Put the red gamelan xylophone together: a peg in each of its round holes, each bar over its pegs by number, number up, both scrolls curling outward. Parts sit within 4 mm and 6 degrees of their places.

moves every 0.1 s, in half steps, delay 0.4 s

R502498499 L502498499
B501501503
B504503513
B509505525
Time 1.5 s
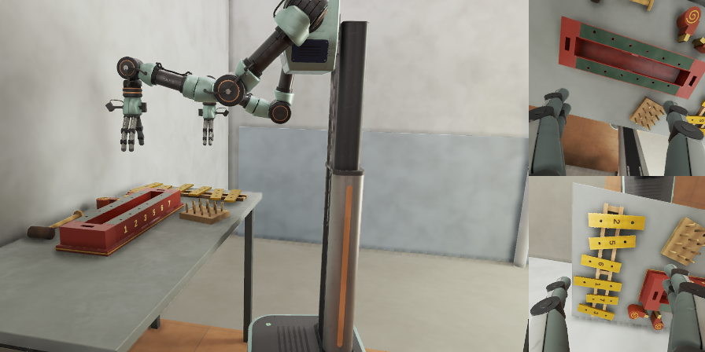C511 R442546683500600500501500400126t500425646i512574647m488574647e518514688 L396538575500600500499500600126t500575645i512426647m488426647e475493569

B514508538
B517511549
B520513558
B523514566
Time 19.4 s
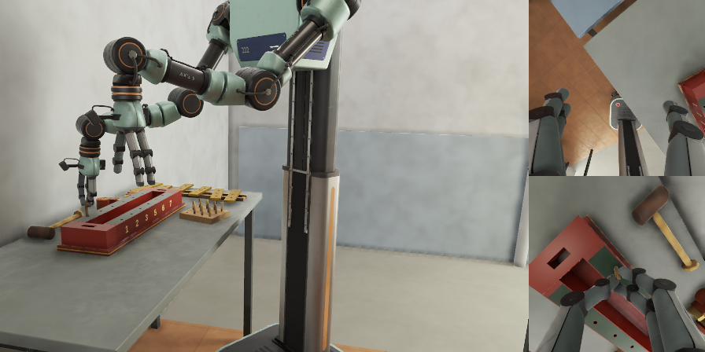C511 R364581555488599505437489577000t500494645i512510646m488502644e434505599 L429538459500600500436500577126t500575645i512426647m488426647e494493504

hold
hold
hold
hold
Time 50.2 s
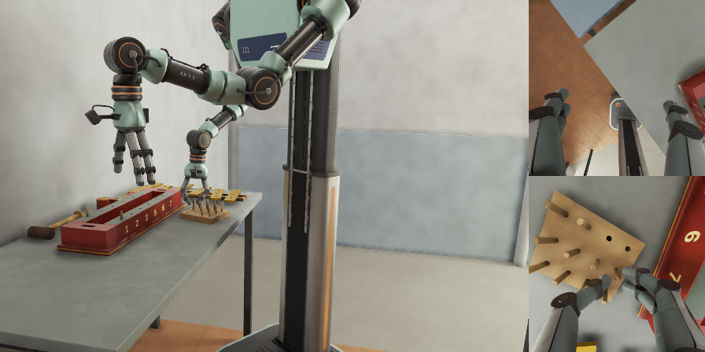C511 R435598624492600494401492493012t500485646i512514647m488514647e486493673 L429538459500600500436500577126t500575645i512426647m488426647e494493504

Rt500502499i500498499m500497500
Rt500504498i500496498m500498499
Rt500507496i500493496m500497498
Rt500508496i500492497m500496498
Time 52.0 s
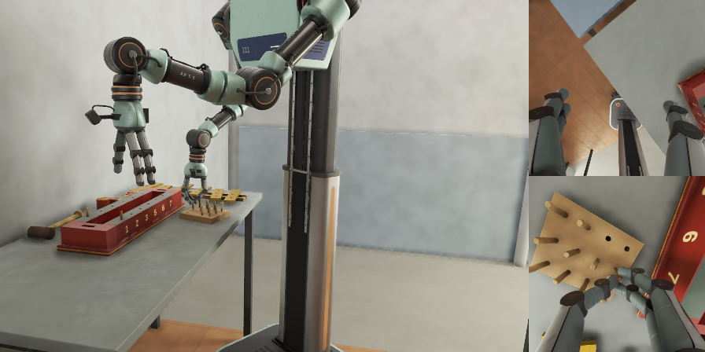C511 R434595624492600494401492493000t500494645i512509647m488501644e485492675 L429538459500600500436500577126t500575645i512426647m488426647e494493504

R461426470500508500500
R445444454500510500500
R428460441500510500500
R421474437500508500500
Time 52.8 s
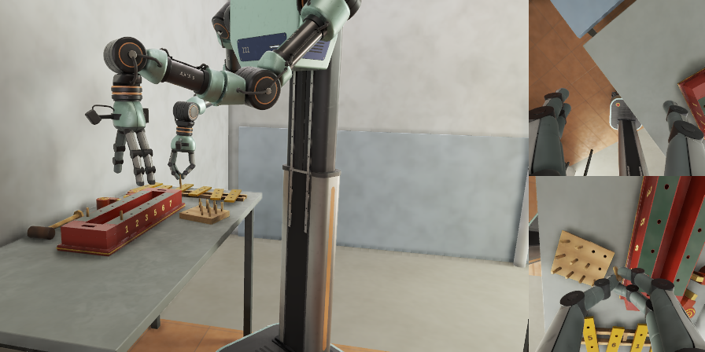C511 R420570613492600495400492502000t500494645i512509647m488501644e466491678 L429538459500600500436500577126t500575645i512426647m488426647e494493504

R418498432499508502500
R418498434499508502500
R419498434499508502500
R417498436499508502500
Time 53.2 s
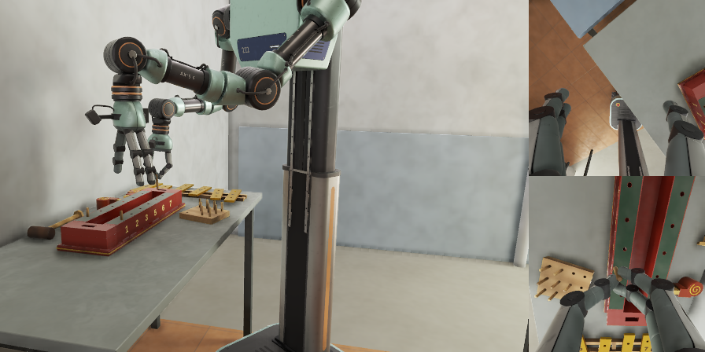C511 R402569599492600495401493508000t500494645i512509647m488501644e458505658 L429538459500600500436500577126t500575645i512426647m488426647e494493504

R422504439502508501500
R431510444502508501500
R449520455
R465528471499502502500t500514493i500482492
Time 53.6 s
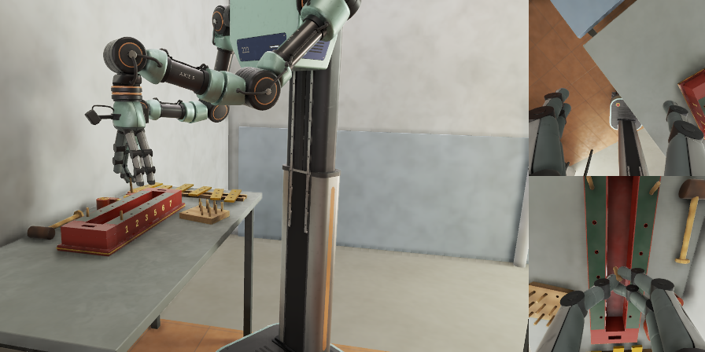C511 R384569584492600495401493514000t500494645i512509647m488501644e447511637 L429538459500600500436500577126t500575645i512426647m488426647e494493504

R483526487
R496520499
R501514502
R501510502
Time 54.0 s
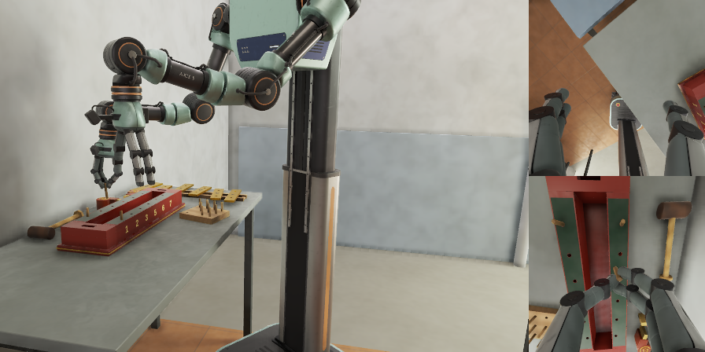C511 R370573573492600497402493518000t500494645i512509647m488501644e439510621 L429538459500600500436500577126t500575645i512426647m488426647e494493504

R501506502
R501506502
hold
R503500503
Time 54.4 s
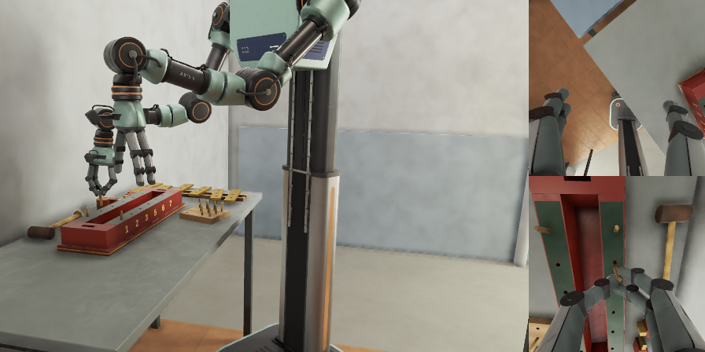C511 R368578573492600496402493519000t500494645i512509647m488501644e438510620 L430538460500600500436500577126t500575645i512426647m488426647e494493504

hold
R504498501
hold
hold
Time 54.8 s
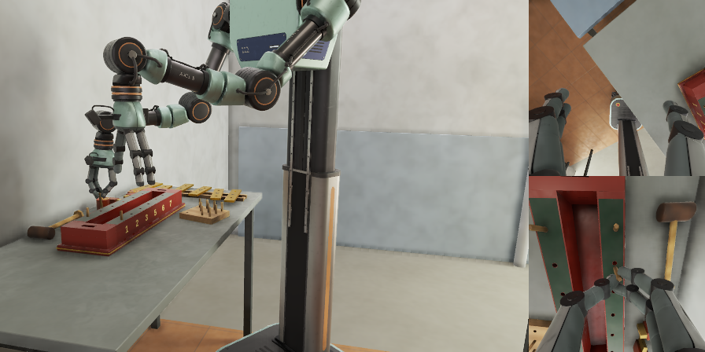C511 R368579573492600496402492518000t500494645i512509647m488501644e438510620 L429538459500600500436500577126t500575645i512426647m488426647e494493504

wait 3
R504502495500500506500
R505504491498500512500
R505506491499500510500
R504504495500500508500
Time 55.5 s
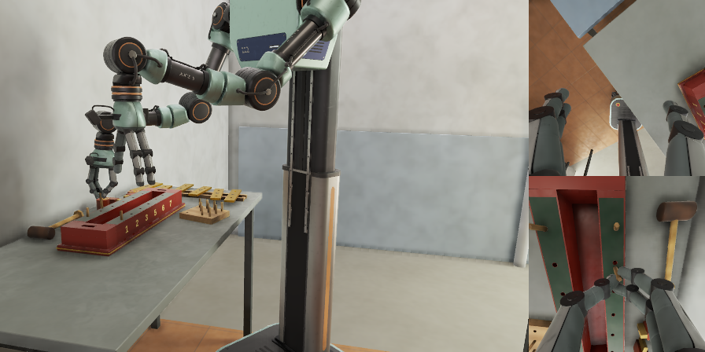C511 R368579573492600496402492519000t500494645i512509647m488501644e438510620 L429538459500600500436500577126t500575645i512426647m488426647e494493504

R503504497t500513494i500481491
R504506499
R504508501
R502508501
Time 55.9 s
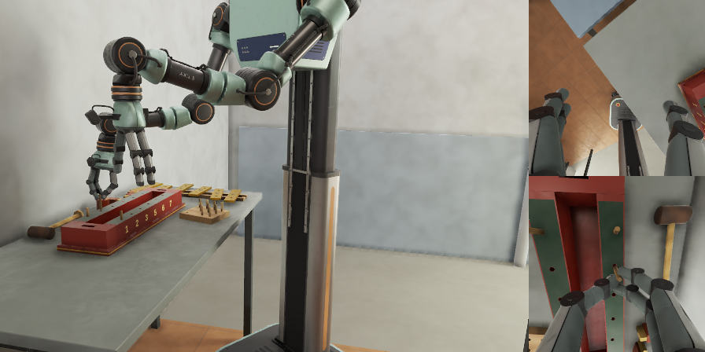C511 R368581571485599496403486519000t500494645i512509647m488501644e442511620 L429538459500600500436500577126t500575645i512426647m488426647e494493504

hold
R503506503
hold
hold
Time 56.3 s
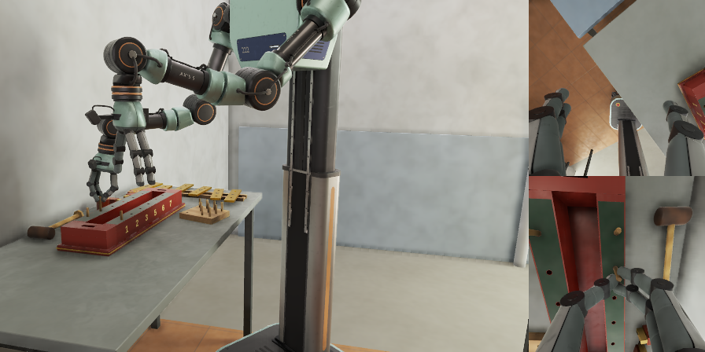C511 R368582571484599496403485519000t500494645i512509647m488501644e442511619 L429538459500600500436500577126t500575645i512426647m488426647e494493504

R502502501t500510496i500486494m500495498
R502498501t500503498i500495498m500498499
R502498501t500499500i500501500m500501500
Rt500498500i500502500m500502500
Rt500497500i500503500m500504500
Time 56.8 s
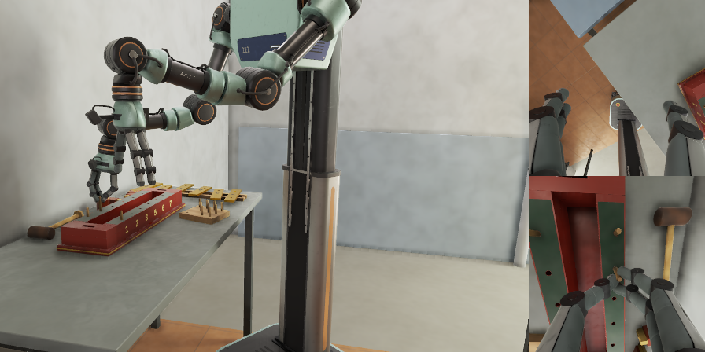C511 R368582571484599496403485519000t500494645i512509647m488501644e442511619 L430538459500600500436500577126t500575645i512426647m488426647e494493504

Rt500496500i500504500m500505500
R502494501t500492500i500506499m500509501
R502488501t500494500i500503499m500509502
R501476502498500493500i500501500
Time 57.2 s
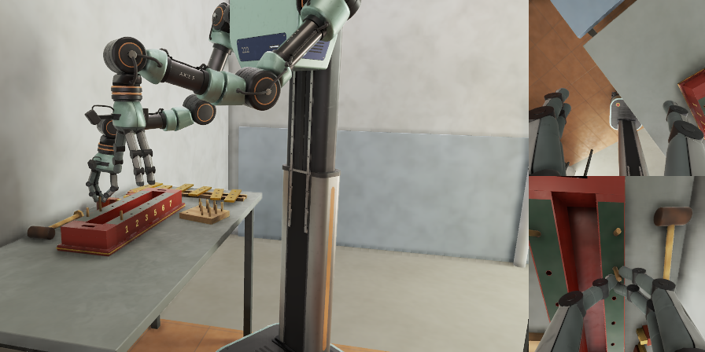C511 R368582571484599496403485519000t500491645i512512647m488503644e442511619 L429538459500600500436500577126t500575645i512426647m488426647e494493504

R499466502498498485500m500504501
R491470502496498478500i500499500m500502501
R484482499495498474500
R477494499496498472500
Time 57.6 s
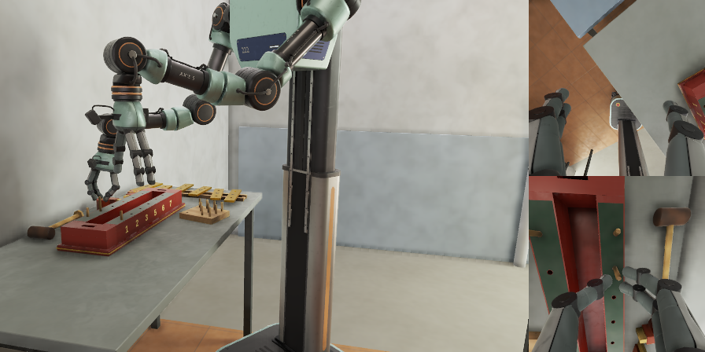C511 R369580571486599495403487519013t500484645i512516647m488512646e441511620 L429538459500600500436500577126t500575645i512426647m488426647e494493504

R478500498495498474500m500501500
R486504498496498480500
R496506501497500489500
R501510502499500496500
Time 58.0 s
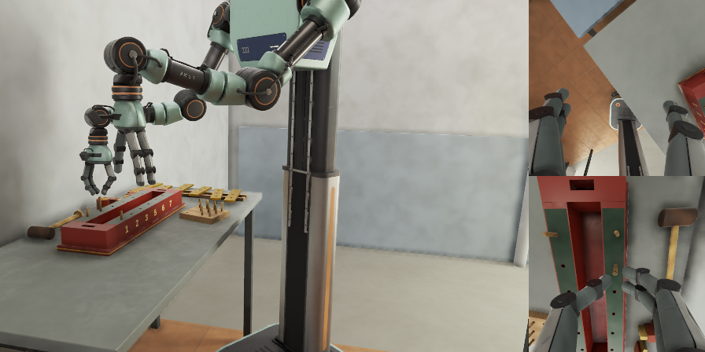C511 R365576571504600492402506517014t500484645i512515647m488514646e430506617 L429538459500600500436500577126t500575645i512426647m488426647e494493504

R506512502
R508516502502500501500
R509522505
R509530505t500499501
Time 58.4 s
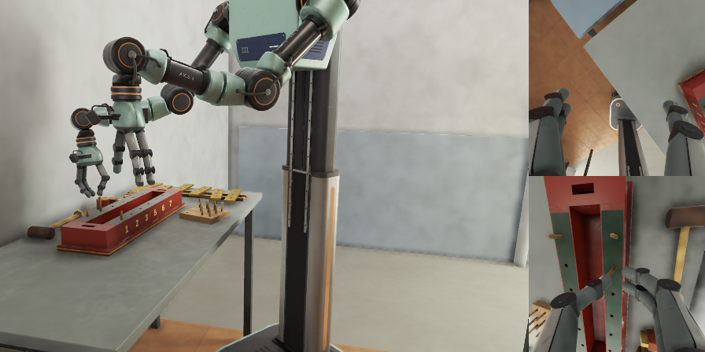C511 R363578571515598490403516516014t500484645i512515647m488515646e423501613 L429538459500600500436500577126t500575645i512426647m488426647e494493504

R507532506t500498502
R507528506t500497503
R506528508t500496504
Rt500495504
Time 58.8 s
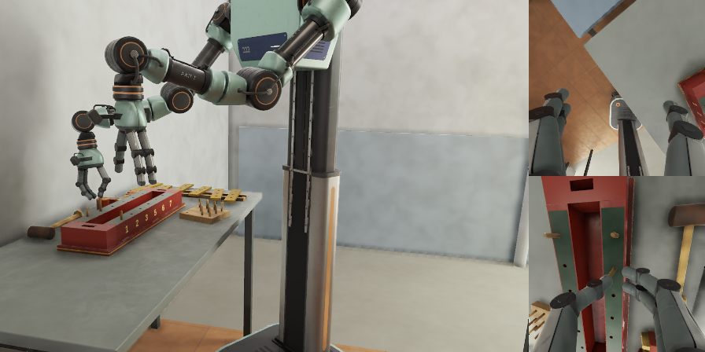C511 R364580571515598490403516516012t500486643i512515647m488515646e423501612 L430538459500600500436500577126t500575645i512426647m488426647e494493504

Rt500494504
Rt500493504
Rt500493505
R508534509t500492505
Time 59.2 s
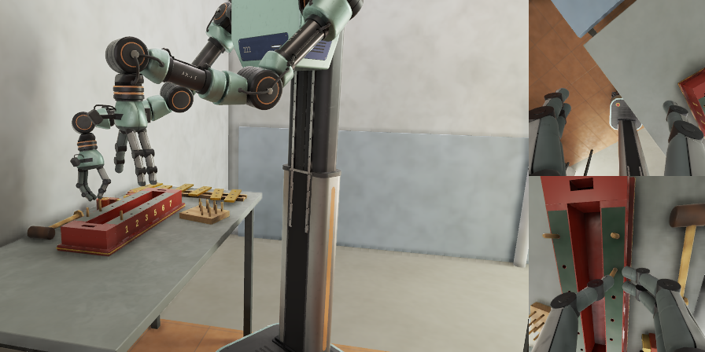C511 R364580571515598490403517516011t500487643i512515647m488515646e422500611 L430538459500600500436500577126t500575645i512426647m488426647e494493504

R510542509
R510546509t500493504
R509550511504500501500
R511552512
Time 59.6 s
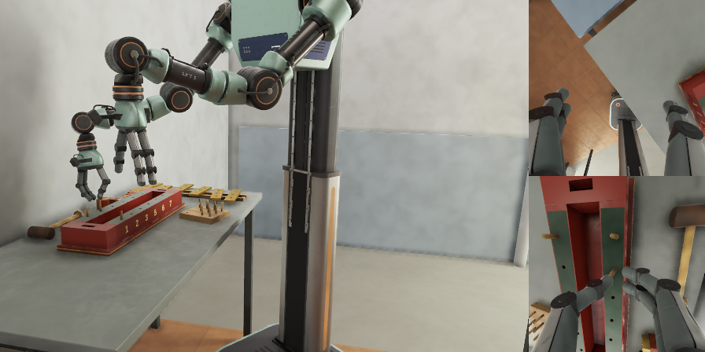C511 R364581571515598490403517516013t500485645i512515647m488515646e422500611 L430538459500600500436500577126t500575645i512426647m488426647e494493504

R511548512
R512542510t500493504
hold
Rt500493504
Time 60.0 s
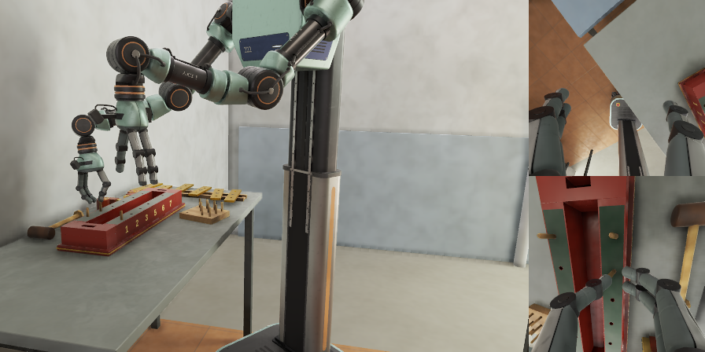C511 R364583571515598490403517516013t500485645i512515647m488515646e421499609 L431538459500600500436500577126t500575645i512426647m488426647e494493504

Rt500492505
R510534509
R508524507502500501500
R507510506
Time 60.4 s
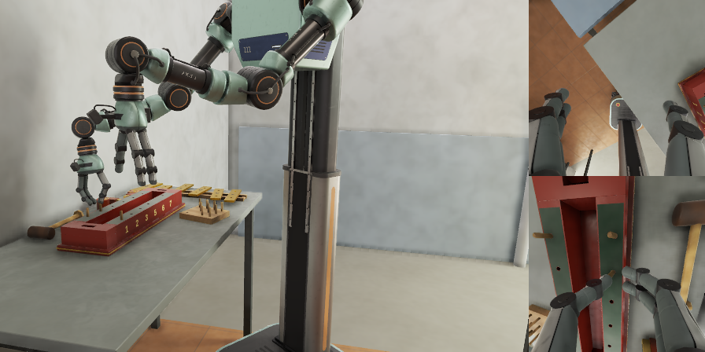C511 R364584571515598490403517516013t500485645i512515647m488515646e421499609 L430538459500600500436500577126t500575645i512426647m488426647e494493504

R505500504
R504488501499500502500
R508474502t500495501
R513462506501498504500t500500499
R537464515500496506500t500505497
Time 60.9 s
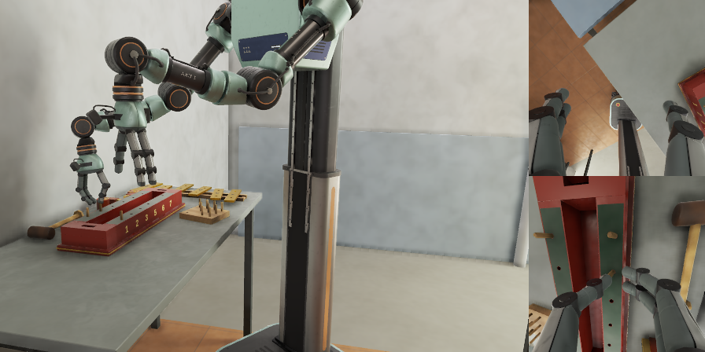C511 R363583571516598490403517516015t500483647i512515647m488515646e422500610 L429538459500600500436500577126t500575645i512426647m488426647e494493504

R565478528500492506500t500505497
R587490538500490506500t500504498
R595496545500488508500
R597498546500490508500
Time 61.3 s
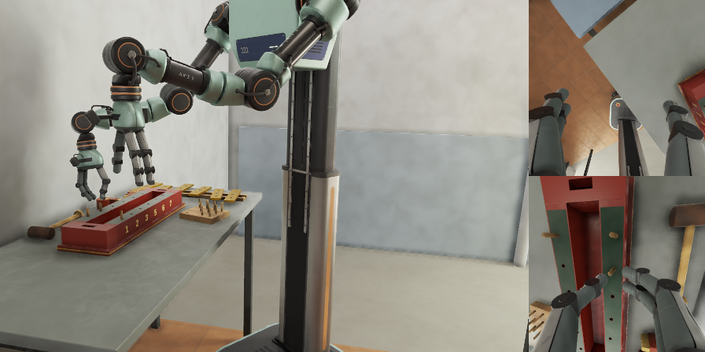C511 R365578571514599491402515515019t500479648i512515647m488515646e427504617 L429538459500600500436500577126t500575645i512426647m488426647e494493504

R599498544502490507500
R598498542502490507500
R596500541500488506500
R596500541500488506500
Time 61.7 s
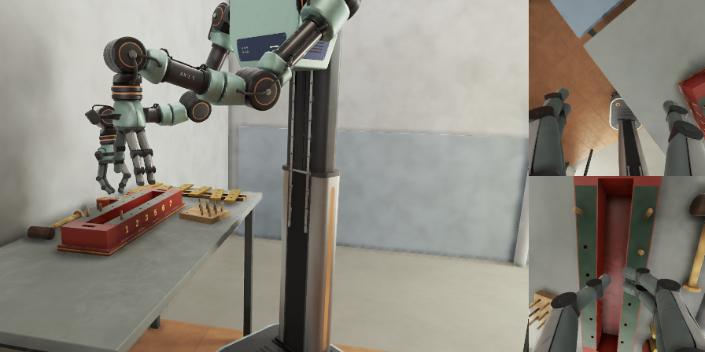C511 R383576580509599491401509508014t500483646i512515647m488515646e444511634 L429538459500600500436500577126t500575645i512426647m488426647e494493504

R599500544500490506500
R598500544500490508500
R596500543500490508500
R598502544502488507500
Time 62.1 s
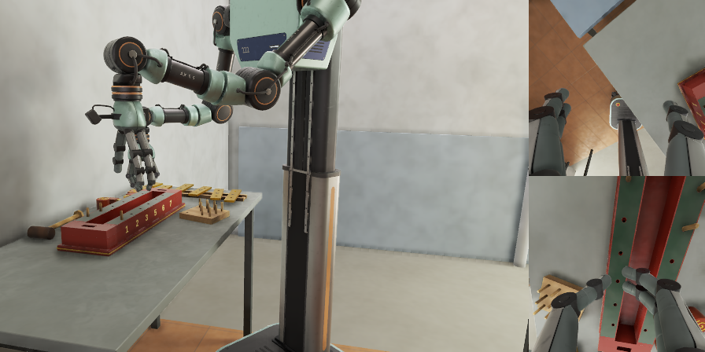C511 R403576589504600493400504500014t500484646i512515647m488515646e462510648 L429538459500600500436500577126t500575645i512426647m488426647e494493504

R596506543502488507500
R589514539500488508500
R578524534500490508500
R559540526501494504500
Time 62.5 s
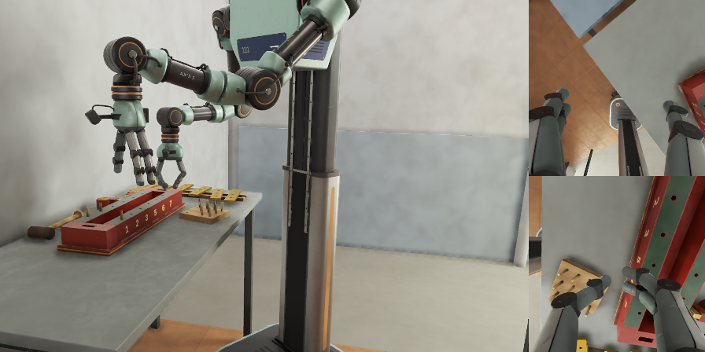C511 R424576598498600493400498492014t500484646i512515647m488515646e482504660 L429538460500600500436500577126t500575645i512426647m488426647e494493504

R540552518
R522550511
R507538504
R500522500
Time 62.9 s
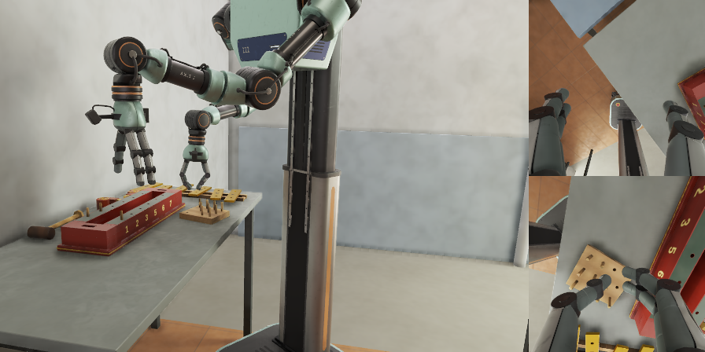C511 R442580606493600493402492484014t500484646i512515647m488515646e501496662 L430538459500600500436500577126t500575645i512426647m488426647e494493504

hold
R504500501
hold
hold
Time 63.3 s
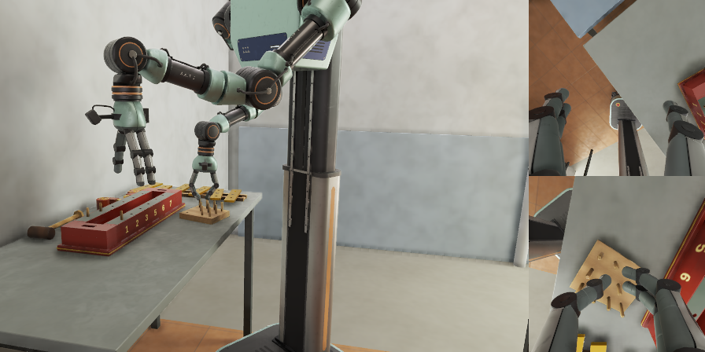C511 R445590608493600493402492484014t500484646i512515647m488515646e502497659 L429538459500600500436500577126t500575645i512426647m488426647e494493504

hold
R500508500
R501518498
R501524498
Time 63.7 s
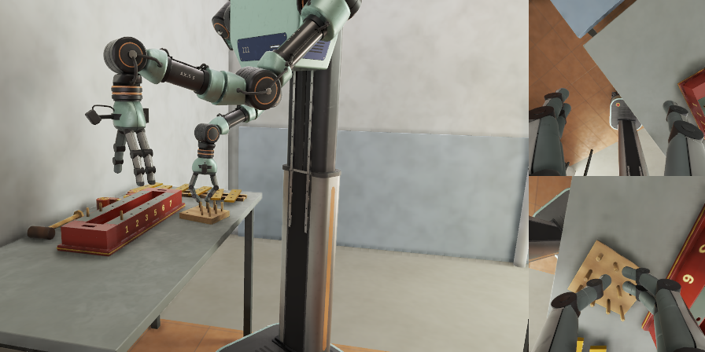C511 R445590608493600493402492484014t500484646i512515647m488515646e502497659 L430538459500600500436500577126t500575645i512426647m488426647e494493504

R502524499
R502520501
R502516501
R502510501
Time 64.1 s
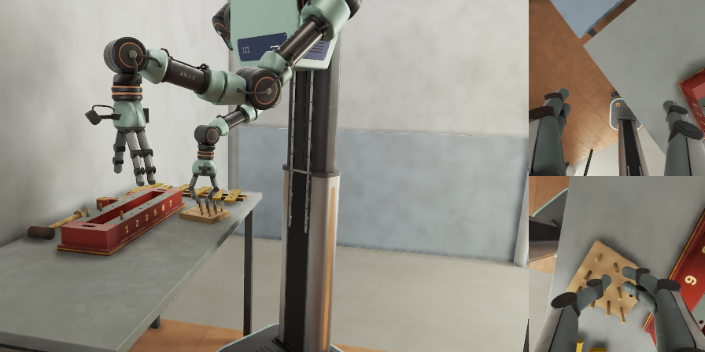C511 R445593607493600493402492484014t500484646i512515647m488515646e502498658 L429538459500600500436500577126t500575645i512426647m488426647e494493504

hold
hold
hold
hold
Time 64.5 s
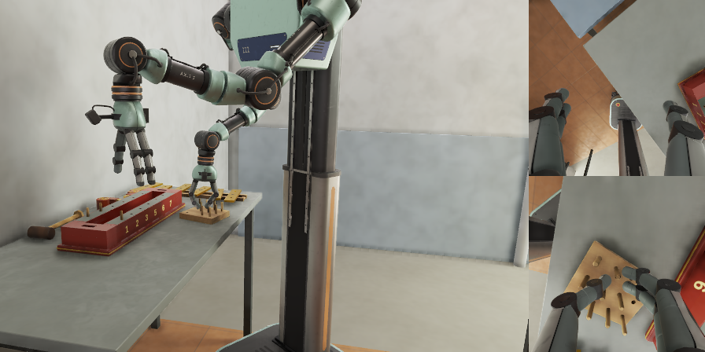C511 R445597607493600493402492484014t500484646i512515647m488515646e501499656 L429538459500600500436500577126t500575645i512426647m488426647e494493504

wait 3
R500500500
R499500502t500505500i500496500m500496500
Rt500506500i500495500
Rt500506500i500495500m500495500
Rt500506500i500495500m500495500
Rt500506500i500495500m500495500
Rt500501499i500499499m500495500
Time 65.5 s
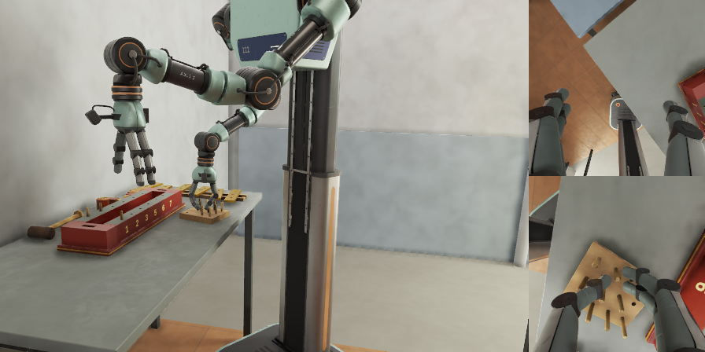C511 R445598607493600493402492484010t500486646i512513647m488514646e501500656 L429538459500600500436500577126t500575645i512426647m488426647e494493504

Rt500503499i500497499m500499500
Rt500506497i500495498m500499499
Rt500509496i500492497m500497498
Rt500509496i500491497m500496498
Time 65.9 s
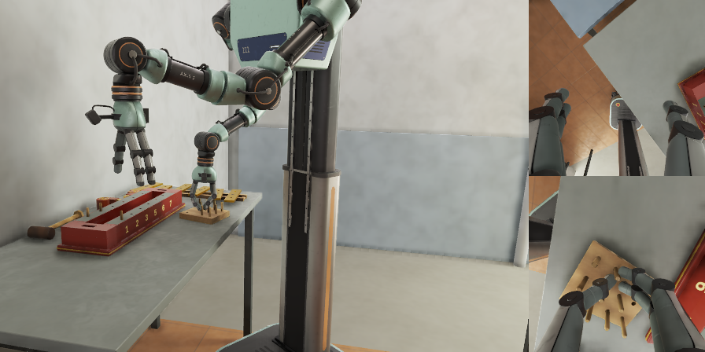C511 R445598607493600493402492484000t500492647i512510648m488508647e501500656 L429538459500600500436500577126t500575645i512426647m488426647e494493504

hold
Ri500490496
Rt500507497
hold
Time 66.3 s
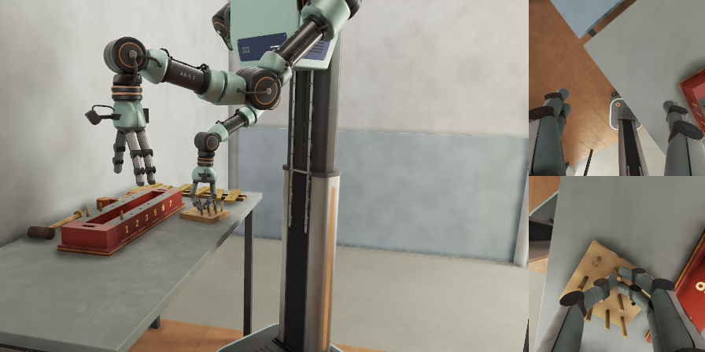C511 R445598607493600493402492484000t500493645i512511647m488505645e501500656 L429538459500600500436500577126t500575645i512426647m488426647e494493504

hold
Rt500511495i500487495m500495498
R502496501t500515492i500484493m500492496
R502480501t500515492i500483492
R502464501
R502448501
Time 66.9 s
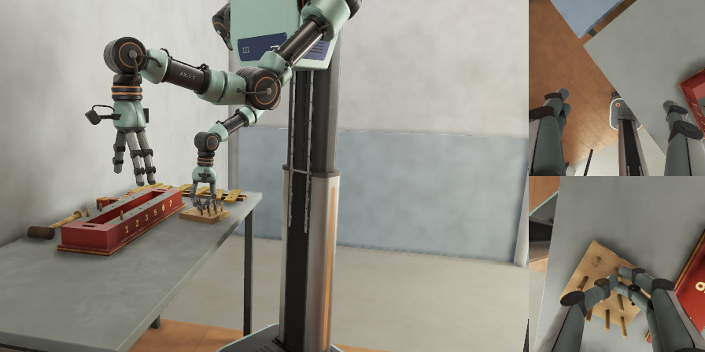C511 R445598607493600493402492484000t500494645i512510647m488504645e501500656 L429538459500600500436500577126t500575645i512426647m488426647e494493504

R500434500
R492422491
R479416481
R456426464
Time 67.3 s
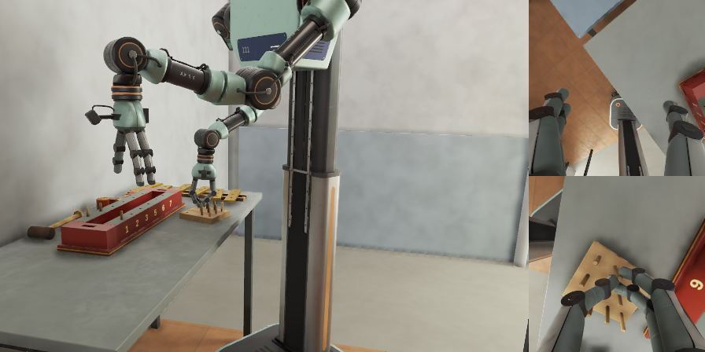C511 R445593607493600493402492484000t500495645i512510647m488502644e502497659 L429538459500600500436500577126t500575645i512426647m488426647e494493504

R438446450
R425464438
R420478432
R417488429
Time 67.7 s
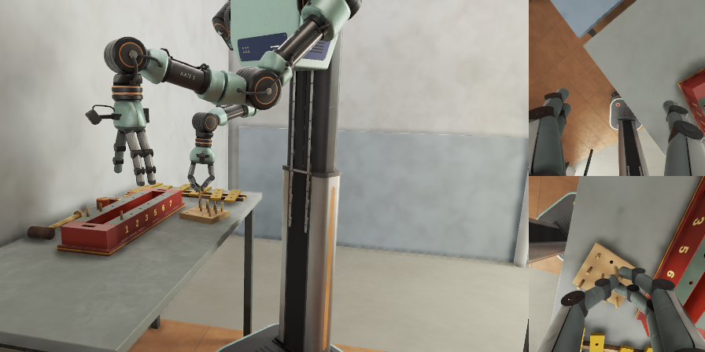C511 R442576604493600493402492484000t500495645i512510647m488502644e499497661 L430538459500600500436500577126t500575645i512426647m488426647e494493504

R416494431
R418496432
R418498432
R420504432
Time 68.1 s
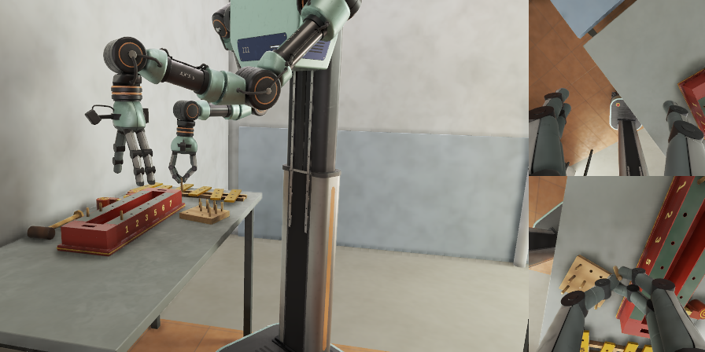C511 R425570591493600493402492484000t500495645i512510647m488502644e484509648 L429538459500600500436500577126t500575645i512426647m488426647e494493504

R427510438
R440518451t500514493i500482491
R458526465
R479528481
